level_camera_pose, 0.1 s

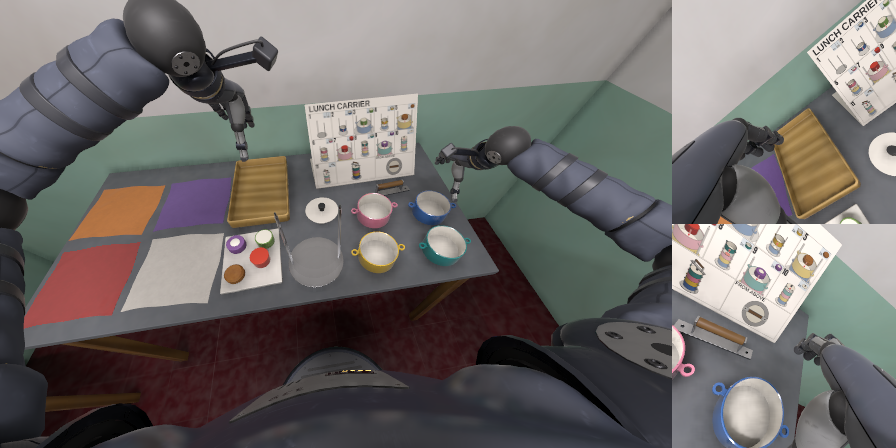R 323 467 488, 0 100 -1, 0 1 100, 96, tips 15 -30 111, 21 125 111, 4 127 111, -13 128 107, -30 123 86. L -189 277 422, 0 100 0, 15 0 -99, 96, tips 15 12 123, 21 -106 124, 4 -106 125, -13 -107 122, -28 -104 102. Base. Head -9 54. Camera 657, 0 81 58, 100 0 0
R581617372500600499500501600096t500500500i500500500m500500500r500500500l500500500 L453569355500600500515500401096t500500500i500500500m500500500r500500500l500500500 B500500500 E500500

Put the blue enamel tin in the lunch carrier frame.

R584627377500600500502500600096t500498499i500501499m500501500r500499500l500499501 E500499
